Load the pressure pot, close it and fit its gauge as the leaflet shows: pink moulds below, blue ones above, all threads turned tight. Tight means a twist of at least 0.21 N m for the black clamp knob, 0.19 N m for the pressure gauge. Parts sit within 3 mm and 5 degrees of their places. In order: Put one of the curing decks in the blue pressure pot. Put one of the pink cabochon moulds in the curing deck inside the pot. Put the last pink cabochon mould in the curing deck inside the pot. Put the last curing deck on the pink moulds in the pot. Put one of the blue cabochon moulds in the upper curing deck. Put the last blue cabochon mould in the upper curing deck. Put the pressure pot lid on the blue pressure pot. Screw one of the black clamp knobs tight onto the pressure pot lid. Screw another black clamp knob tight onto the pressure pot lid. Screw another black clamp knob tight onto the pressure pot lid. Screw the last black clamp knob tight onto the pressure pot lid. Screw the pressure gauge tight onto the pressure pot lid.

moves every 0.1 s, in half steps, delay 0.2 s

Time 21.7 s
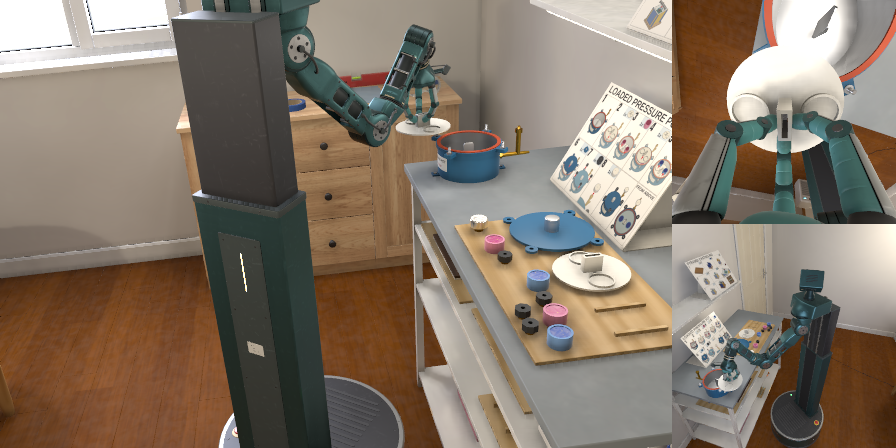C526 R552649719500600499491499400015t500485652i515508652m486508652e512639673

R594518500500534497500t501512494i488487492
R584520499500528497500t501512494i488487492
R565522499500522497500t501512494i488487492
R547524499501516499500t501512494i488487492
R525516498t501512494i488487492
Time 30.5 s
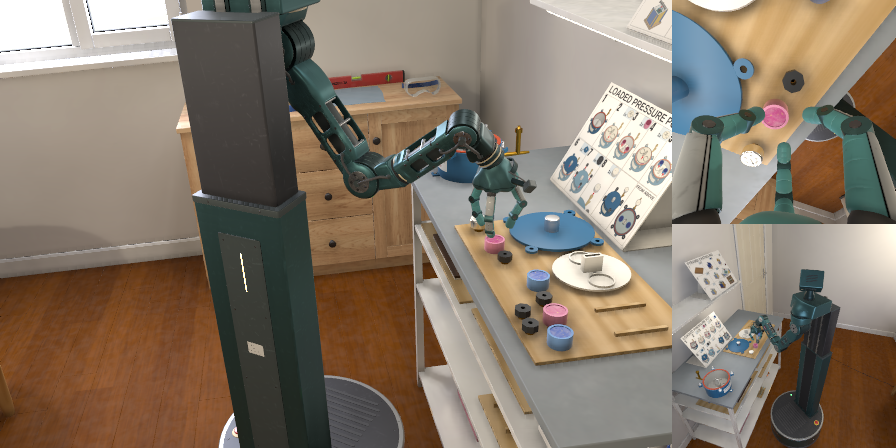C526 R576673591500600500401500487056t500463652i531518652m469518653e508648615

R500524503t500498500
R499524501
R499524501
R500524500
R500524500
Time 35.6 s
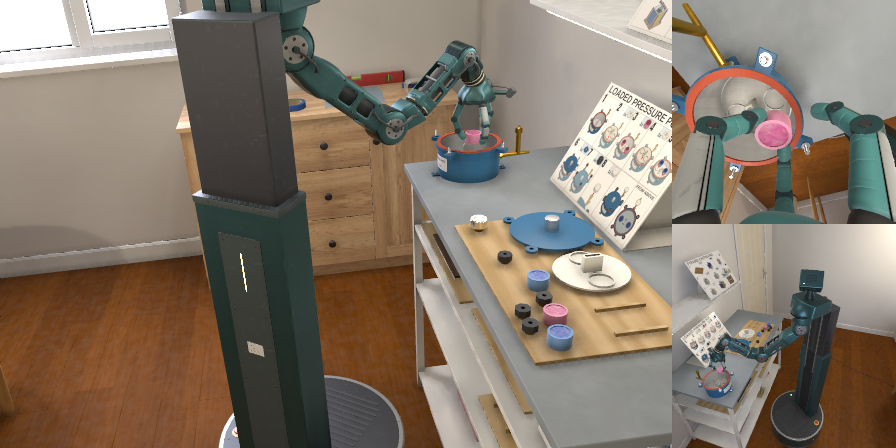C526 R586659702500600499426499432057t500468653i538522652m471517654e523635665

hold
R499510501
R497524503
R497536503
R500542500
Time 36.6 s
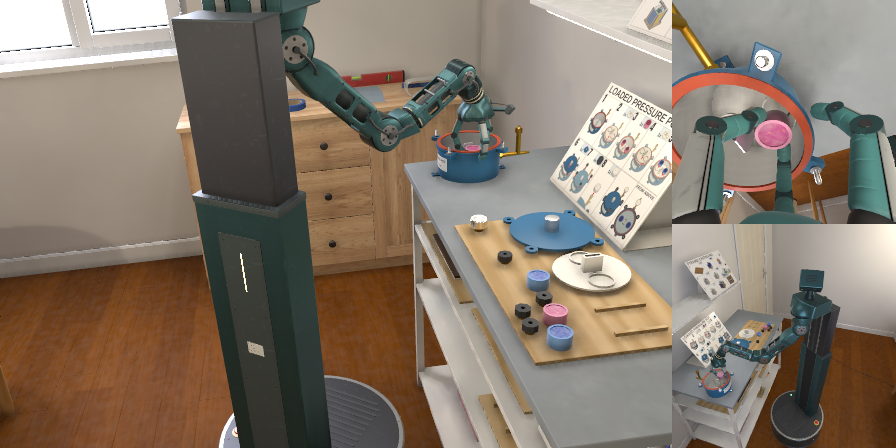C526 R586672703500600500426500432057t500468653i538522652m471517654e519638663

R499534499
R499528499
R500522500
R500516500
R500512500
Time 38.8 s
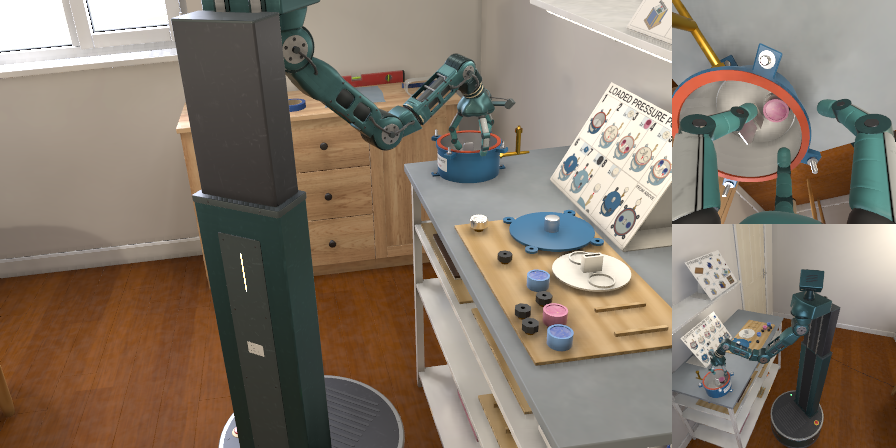C526 R586664703501600500428501431077t500456652i545526652m461522653e520638664

R520472435501464501500i496498500
R520494435500462500500i496498500
R520508438499462501500
R520516441499462501500i498499500
R519520442500462500500
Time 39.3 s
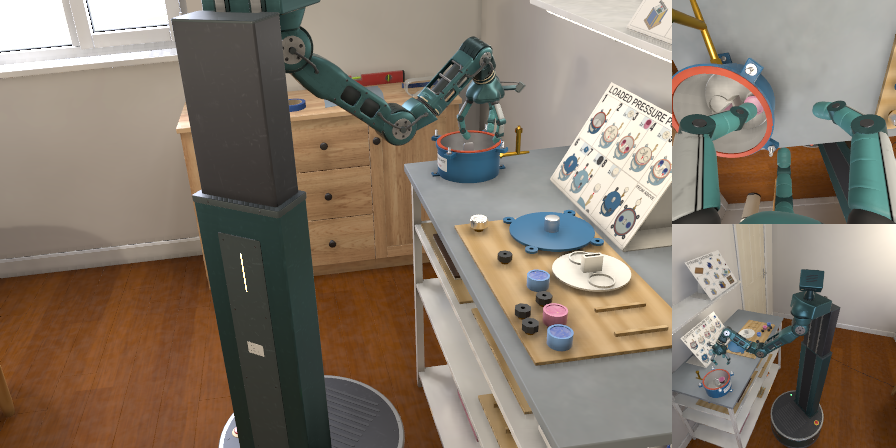C526 R590654688500600500450500413074t500455652i540523652m461522653e528633657

R519522439500464500500
R519524436500464500500
R519528436500466500500
R517530448500474500500
R512526462500484500500
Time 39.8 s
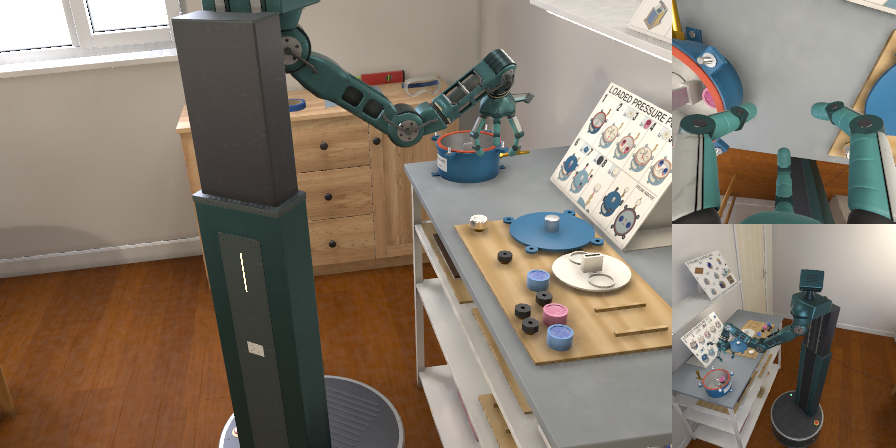C526 R595660673500600500482500402073t500455652i539522652m461522653e532630647

R506516481500492500500
hold
hold
hold
R500500500 B500500498
B500500494
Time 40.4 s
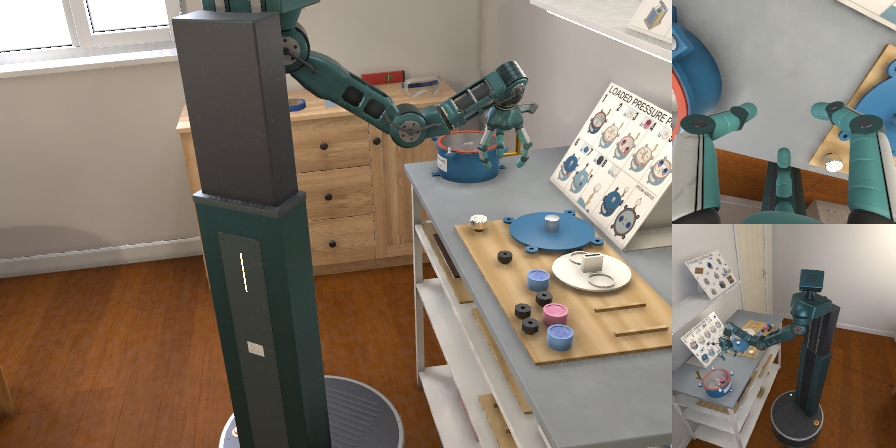C526 R597664666500600500492500400073t500455652i539522652m461522653e534629643

B500500486
B500500478
B500500470
R500500497 B500500464
B500500457
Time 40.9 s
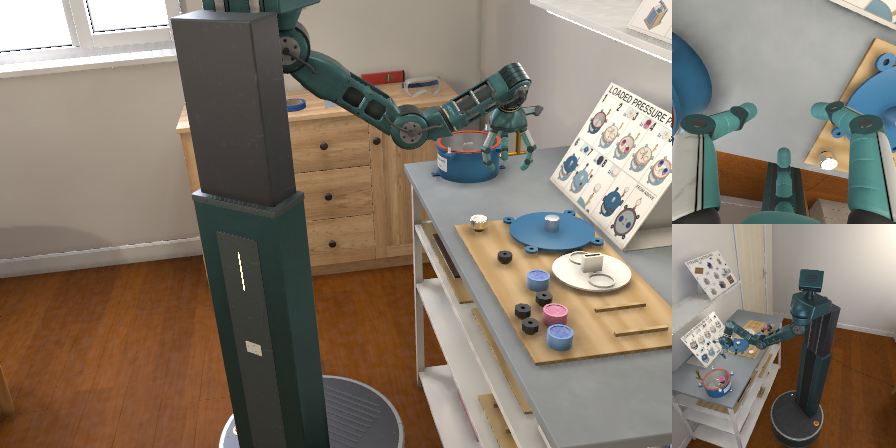C526 R599664660500600500488500401073t500455652i539522652m461522653e535629640

B500500451
B500500445
B500500439
R500500497 B500500433
B500500429
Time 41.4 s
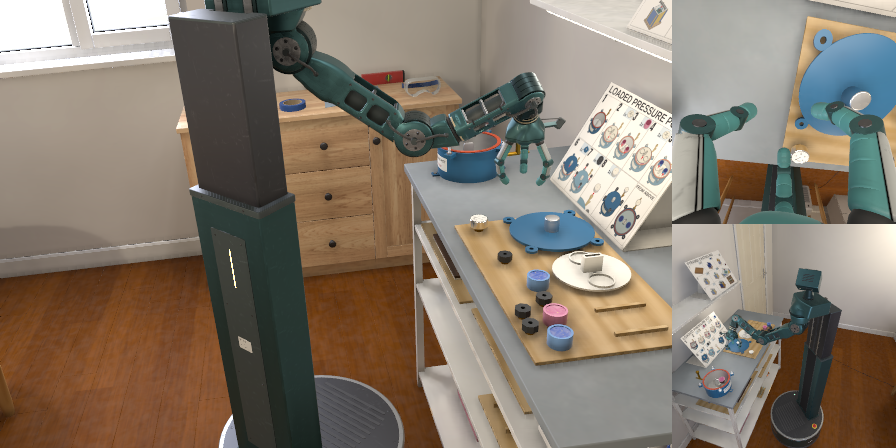C526 R604665635500600500471500404073t500455652i539522652m461522653e537629627

B500500425
B500500421
B500500418
B500500416
B500500413
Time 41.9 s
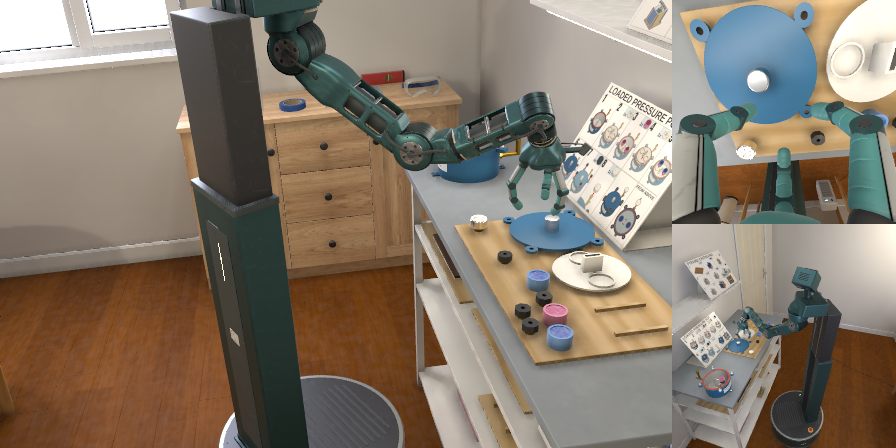C526 R602665595500600500447500415073t500455652i539522652m461522653e536629606

B500500411
B500500411
B500500412
B500500412
B500500414
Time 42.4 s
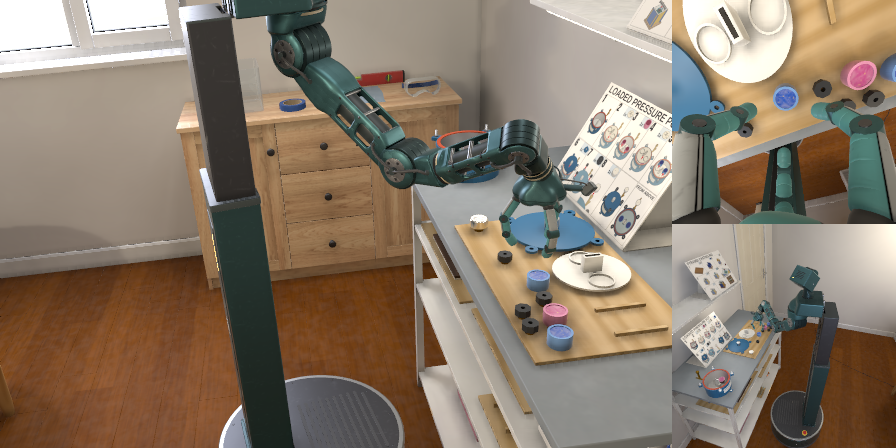C526 R588665551500600500423500436073t500455652i539522652m461522653e528629583

B500500416
B500500418
B500500421
B500500426
B500500430
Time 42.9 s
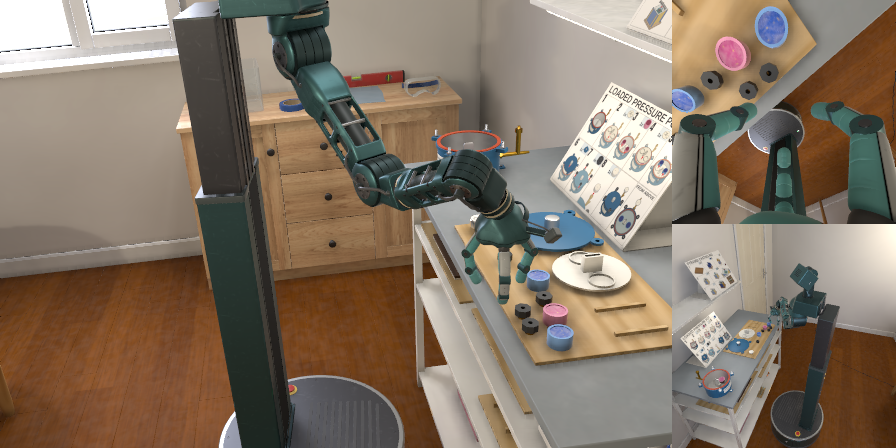C526 R561665515500600500407500463073t500455652i539522652m461522653e514629563

B500500435
B500500440
B500500446
R501500501 B500500452
B500500459
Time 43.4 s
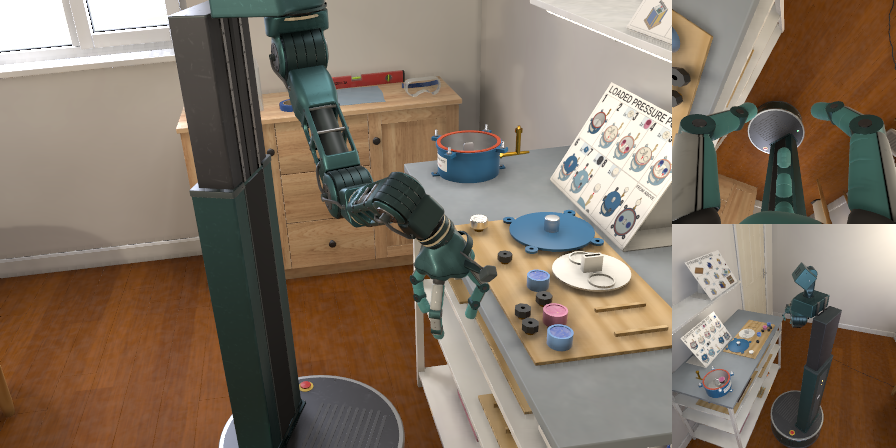C526 R533665493500600500401500486073t500455652i539522652m461522653e498629550

B500500466
B500500472
R501500501 B500500480
B500500488
R504498501 B501500495
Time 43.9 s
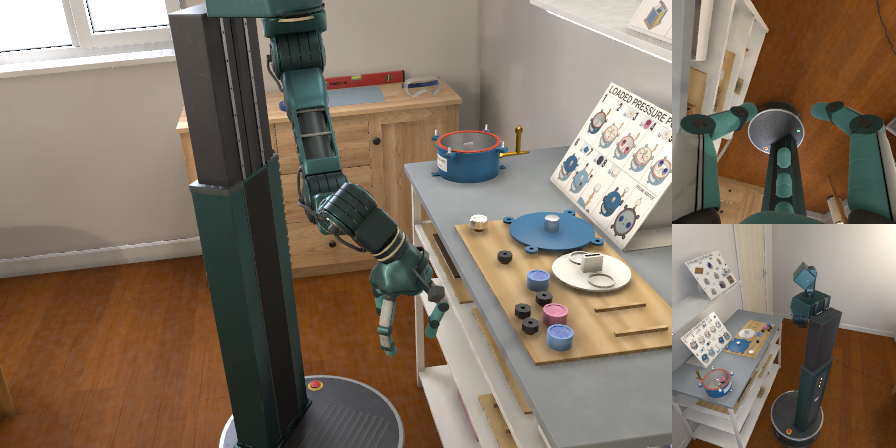C526 R516665484500600500400500499073t500455652i539522652m461522653e488629545

B510500499
B525500501
R504502498 B540500501
B546500501
B542500500
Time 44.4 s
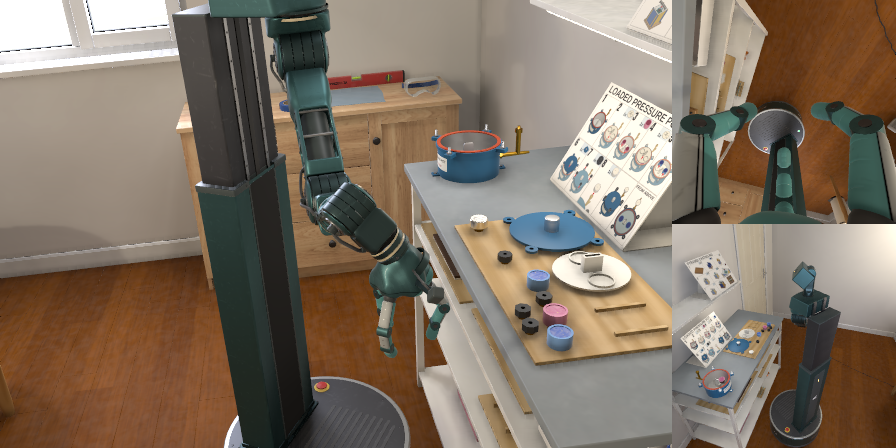C526 R519664481501600500400501500073t500455652i539522652m461522653e490629543

B529500500
B513500502
B501500509
B498500522
B499500537
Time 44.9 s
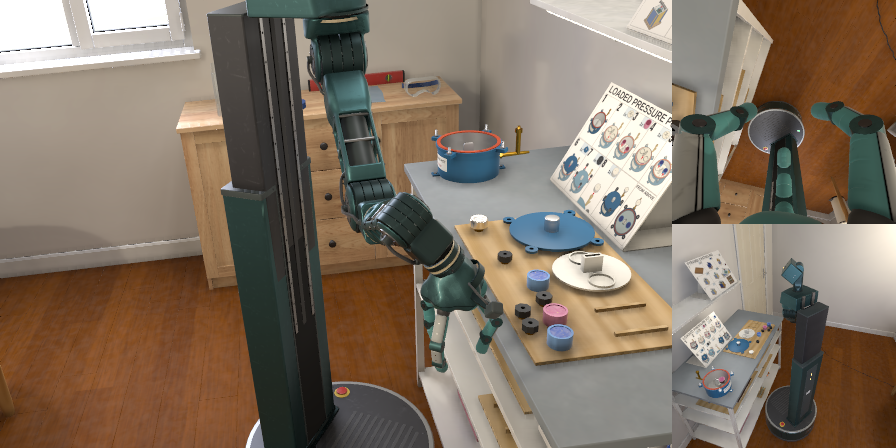C526 R535665474500600500400500500073t500455652i539522652m461522653e506629535

R508504499 B500500551
B500500561
R506500502 B500500569
B500500575
B500500578
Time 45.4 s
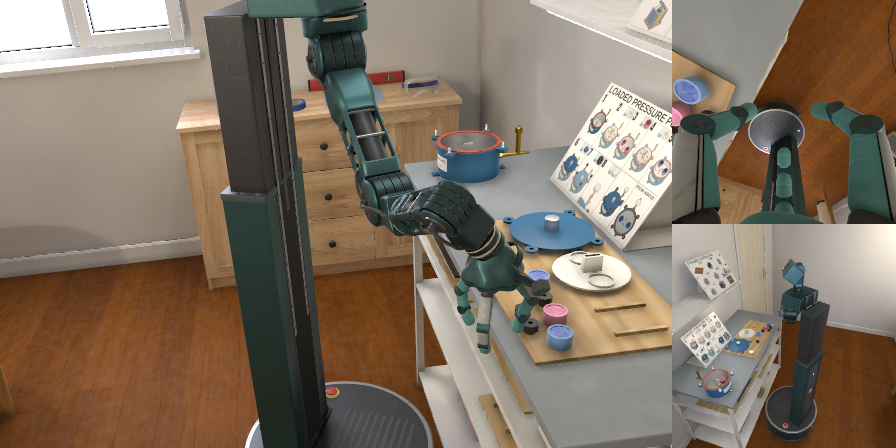C526 R556665485500600500401500484073t500455652i539522652m461522653e516629540

R500500500 B500500577
B500500574
B500500568
B500500559
B500500549
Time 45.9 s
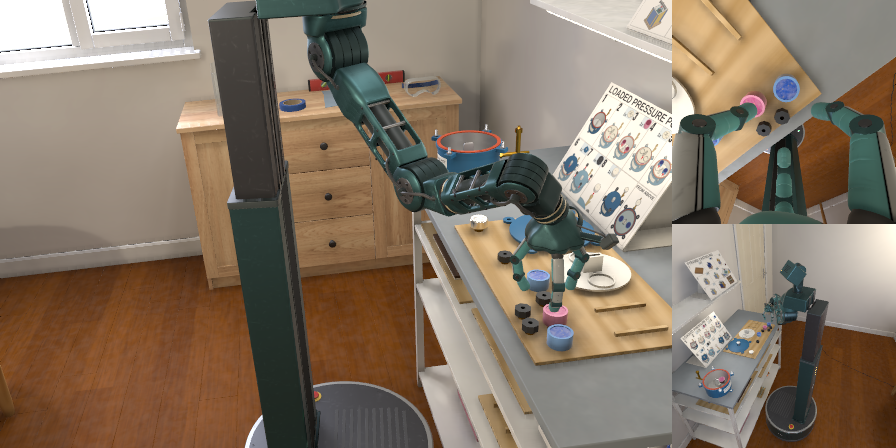C526 R587665512500600500409500457073t500455652i539522652m461522653e533629554

B500500536
R497500497 B500500522
hold
R498500496
hold
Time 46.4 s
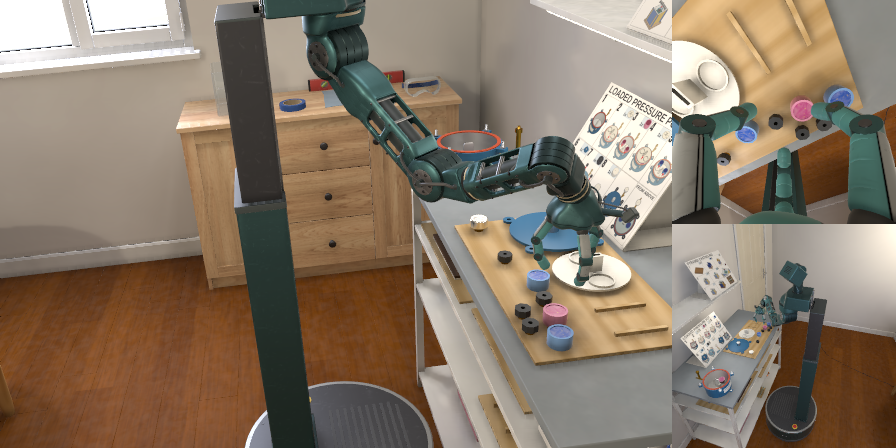C526 R599664528500600500416500445073t500455652i539522652m461522653e542629564

hold
hold
hold
R496518496
R490538491500502500500
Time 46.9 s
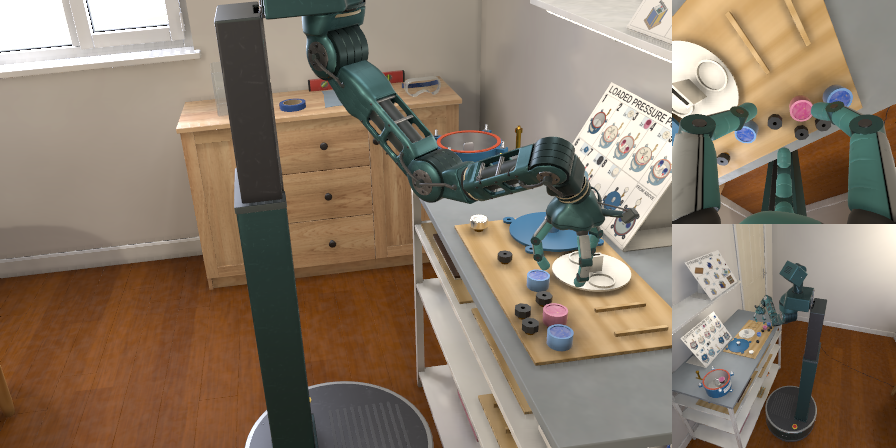C526 R598664527500600500416500446073t500455652i539522652m461522653e542629564

R485554487
R485558487500502500500
R488558489500502500500
R491556492
R496546496
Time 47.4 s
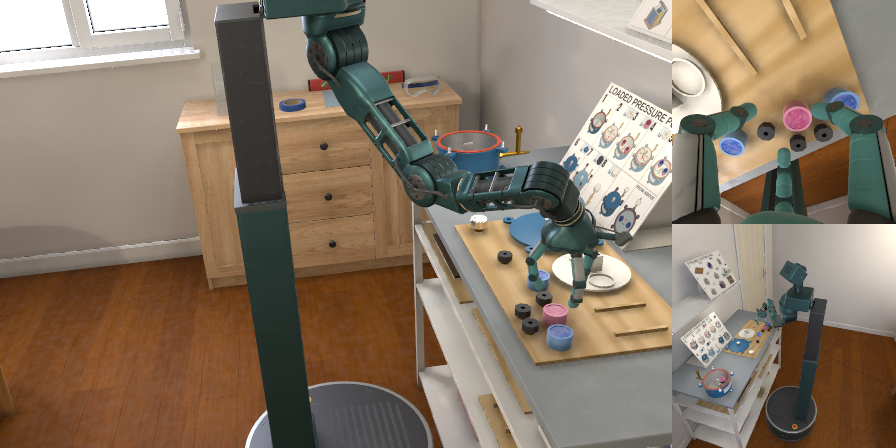C526 R596676525500600500415500447073t500455652i539522652m461522653e539632564

R499532499
R500516500
R500506500
hold
hold
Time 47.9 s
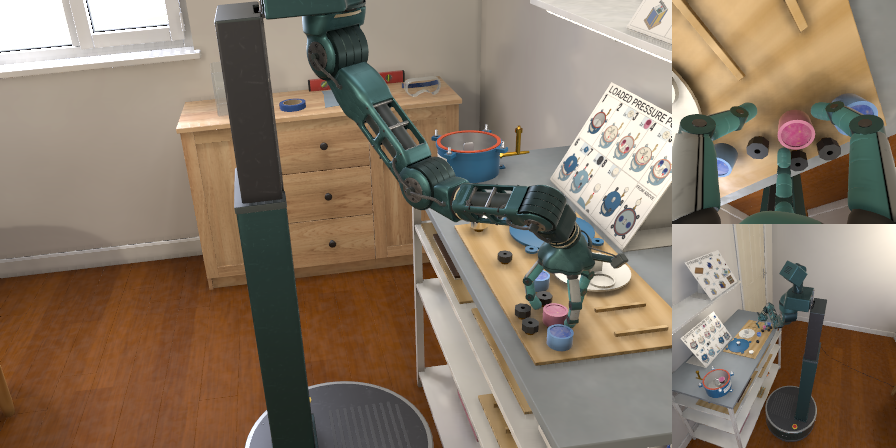C526 R595685524500600500415500447073t500455652i539522652m461522653e537633565

Ri496498500m505497500
Ri497499501m503498501
Rm503498501
Ri497498501m504498500
Ri496498500m504497500
Ri496498500m505497500
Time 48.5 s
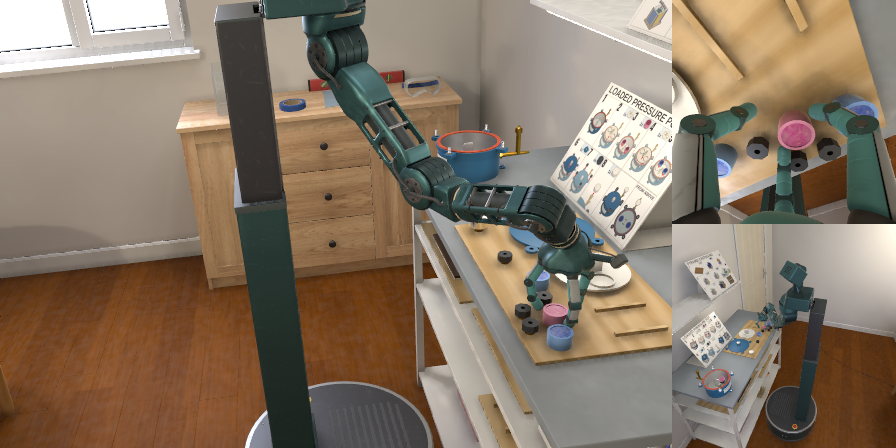C526 R595685524500600500415500447068t500455652i536521653m465520654e537633565

Ri496498500m504498500
Ri496498500m504497500
Ri496498500m505497499
Ri496498500
Ri496498500m505497499
